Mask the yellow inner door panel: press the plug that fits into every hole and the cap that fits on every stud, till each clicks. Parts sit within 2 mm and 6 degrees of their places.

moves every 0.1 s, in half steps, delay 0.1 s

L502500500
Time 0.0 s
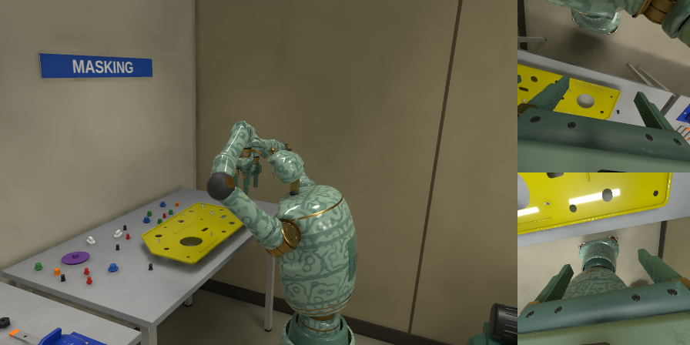C515 R493635686499600500535500594110e532602744 L485612617500600500465500406110e470591554

R502494500 L502496500
R504484499e503488497 L504484499e509484496
R506472499500500502500e507474496 L506472499500500502500e517468494
R505460497e511462493 L507460496e520458491
R504452499e512456491 L505452497e523452492
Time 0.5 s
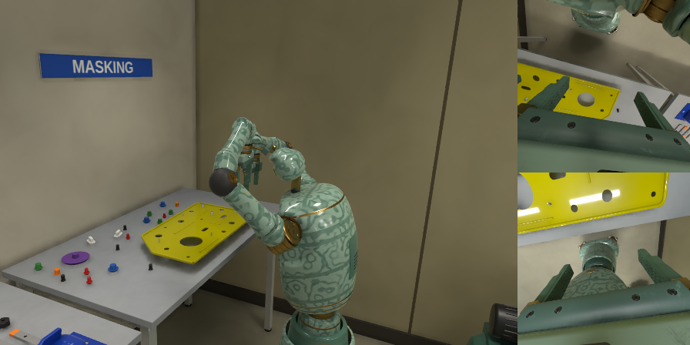C515 R494629686499600500535501594110e534596743 L486606617499600500465500406110e474585553

R502446500e516450488 L502446500e528446495
R502452500e514454488 L500452502e522452497
R502458500e512458491 L502458500e516458496
R500460500e510458491 L500460500e516458496
R500460500e510458491 L500460500e516456496
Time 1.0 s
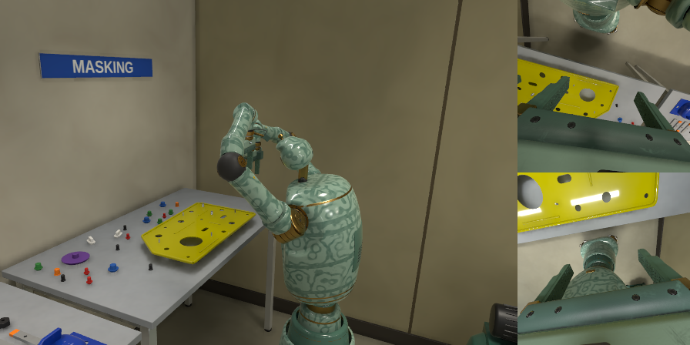C515 R494616686499600500535501594110e538584740 L486593617499600500465500406110e479572552

R502460500e510458491 L502458500e516456496
R502458500e510458491 L502458500e516458496
R500460500e510458491 L500460500e514458499
R498462500e510458491 L500462500e512460497
R500460500e508458492 L500462500e512458499
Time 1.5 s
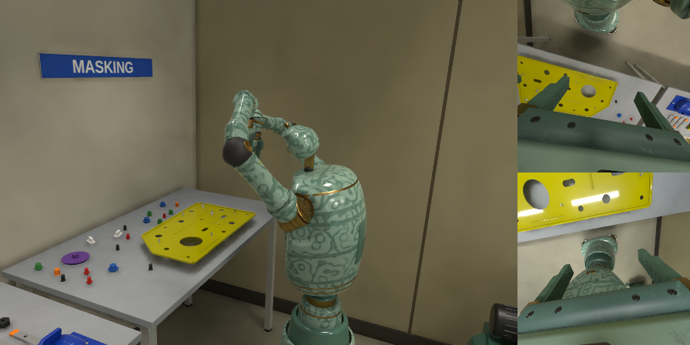C515 R494605686499600500535501594110e541572738 L486582617499600500465500406110e484560552

R500462500e509460494 L500462500e512458499
R500462500e508458492 L500460500e512458499
R500462500e508458492 L498462500500500498500e512458499
R498468500500500500500e505464495 L498468500e508462498
R498482500e501474498 L498480500e501472498
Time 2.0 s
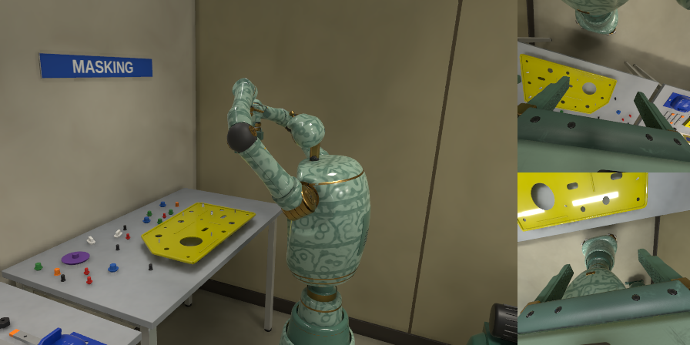C515 R494595686499600500535501594110e543561736 L486571617500600500465500406110e487548551

L496494501
hold
hold
R500496500500500500500
R502496500 L504496499
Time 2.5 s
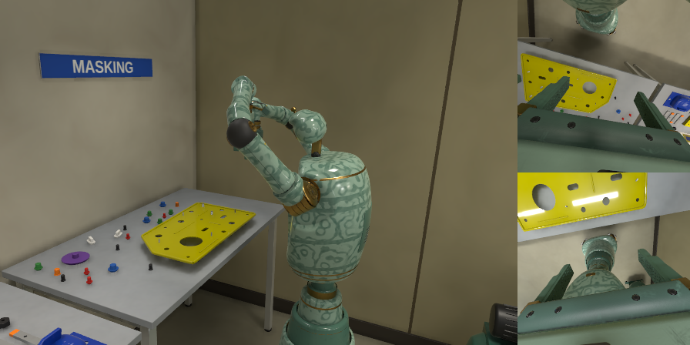C515 R493595686499600500535501594110e543559736 L485571617500600500465500406110e486547551

hold
B501500498
B503500494
B506500489
B508501485
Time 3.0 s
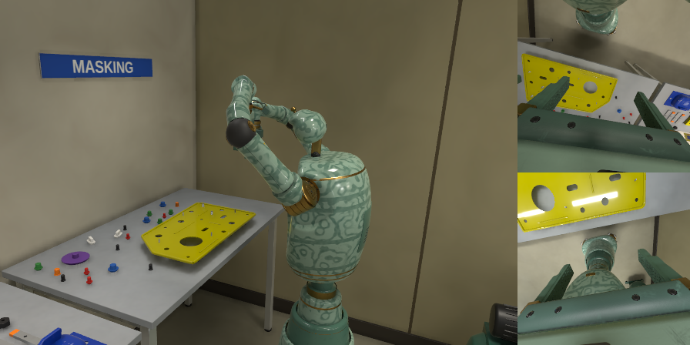C515 R493594688499600500537500593110e544559737 L484571619500600500464500407110e484547553

B510501481
B513501476
B515501472
B517501468
B519501465
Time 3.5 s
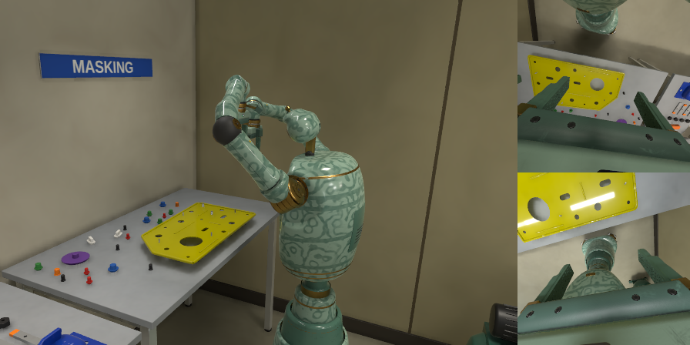C515 R493594698499600500546501589110e548559742 L477571630500600500455500411110e471547564

B520501462
B522501459
B524501456
B525501453
B526501451
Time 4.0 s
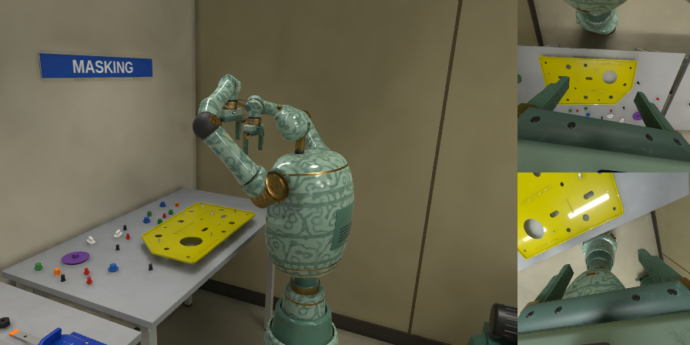C515 R495594714499600500559501580110e556559748 L468571650500600500441500419110e451547586

B527501449
B528501448
B529501447
B529501447
B529501446
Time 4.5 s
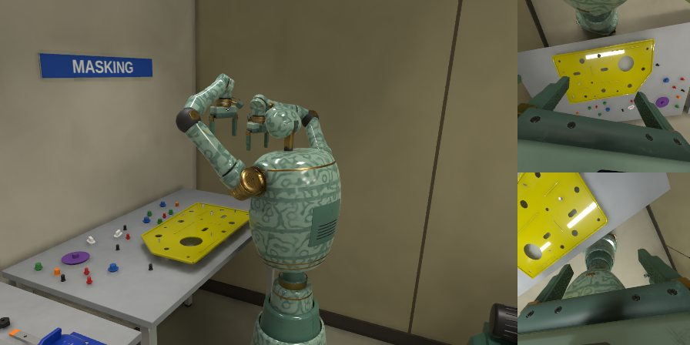C515 R500594734499600500574501567110e568559755 L461571676500600500426500433110e432547617

B529501445
B528500446
B528500447
B528501448
B527501450
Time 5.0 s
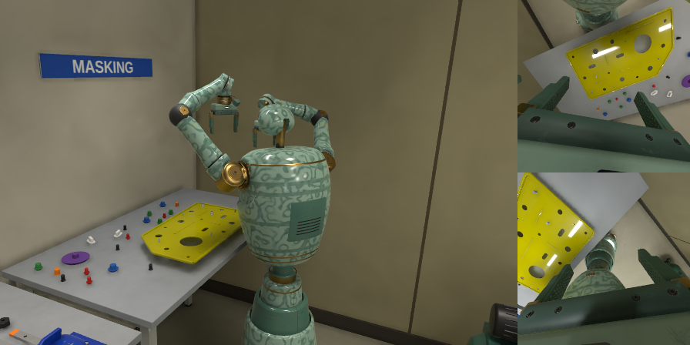C515 R511594752499600500587501550110e581559759 L461571704500600500414500450110e419547652

B526501452
B525501454
B523501456
B522501459
B520501462
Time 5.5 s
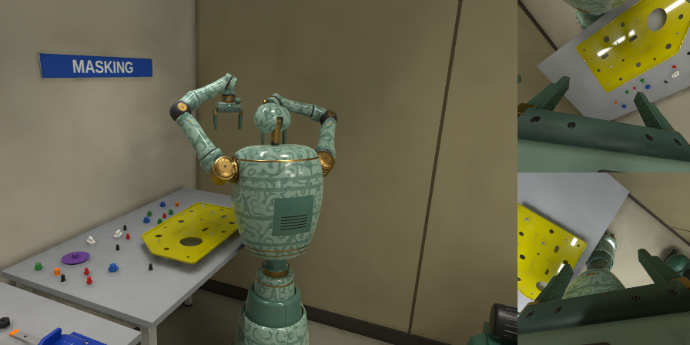C515 R522594766499600500594501534110e592559760 L464571727500600500406500465110e415547683

B518501465
B517501469
B515501473
B512501477
B510501481
